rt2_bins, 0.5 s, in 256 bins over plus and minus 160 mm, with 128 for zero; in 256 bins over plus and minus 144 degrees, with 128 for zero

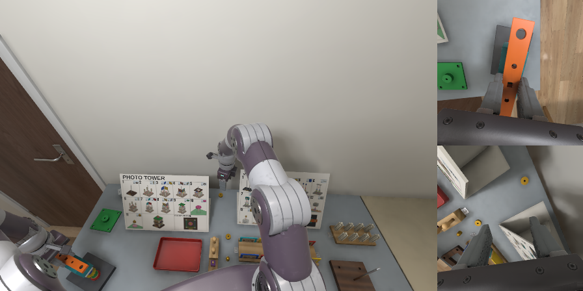R 513 -210 1011, -1 0 -100, 77 -64 -1, 61. L 381 437 995, -1 -1 -100, -79 61 0, 26. Base. Head -17 43. Camera 23 -23 1742, 70 -22 -69, -29 -96 0

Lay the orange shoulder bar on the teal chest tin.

0 128 128 128 128 128 128 90 127 127 122 128 128 128 207 128 128 128 128 128
